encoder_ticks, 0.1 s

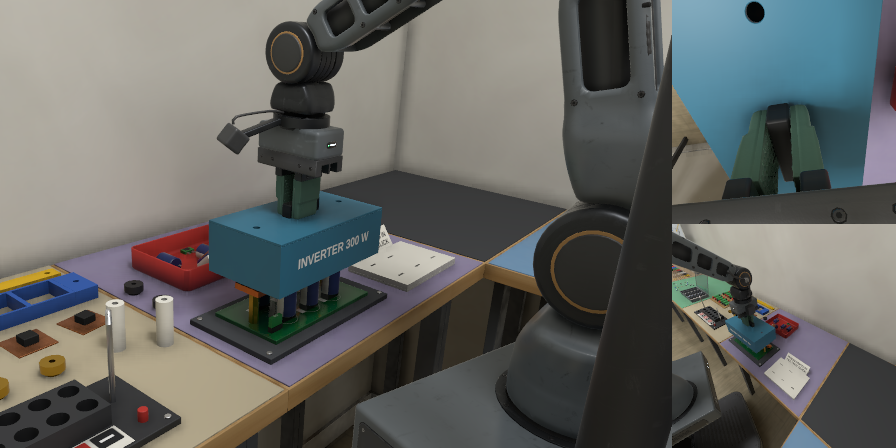R joints -20 5 117 0 57 -87, 407 124 153, 0 0 -100, 96 29 0, 13. Torso joints 421. Base. Camera -208 537 378, 75 -58 -32, -59 -80 7
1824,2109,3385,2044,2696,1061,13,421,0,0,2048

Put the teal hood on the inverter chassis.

1823,2113,3388,2043,2689,1063,0,421,0,0,2048
